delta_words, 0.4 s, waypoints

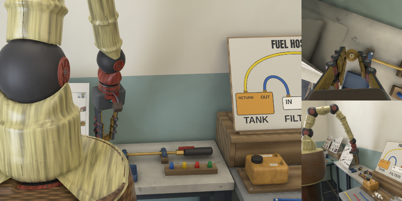R -148 646 1364, -12 97 23, 90 0 44, 28. Camera 748, 0 36 93, 100 1 0

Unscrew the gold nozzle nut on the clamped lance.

R right 2 away 3 ccw 45 close 28
